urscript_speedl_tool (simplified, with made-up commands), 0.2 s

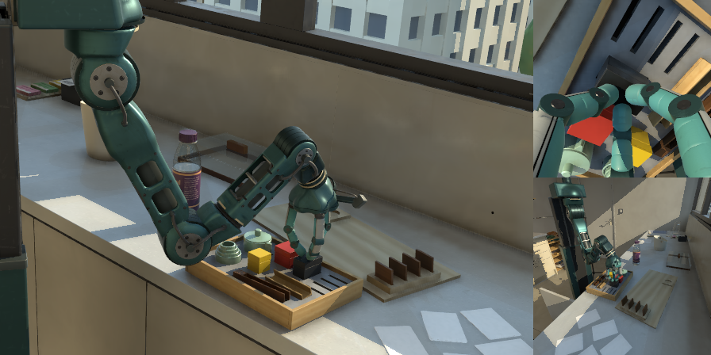R 134 708 1502, 0 100 -1, -69 -1 -73, 9, tips 0 -13 153, 11 6 153, -11 6 153. Base. Camera 1663, 2 35 94, 100 -7 0

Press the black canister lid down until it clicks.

speedl(in_tool([0.000, 0.002, -0.001, 0.00, 0.00, 0.00]), a=5)
rq_move(238)
set_thumb([0.000, 0.001, -0.009])
set_index([0.000, 0.000, 0.000])
set_middle([0.004, -0.002, -0.008])
set_base([0.000, 0.000, 0.00])
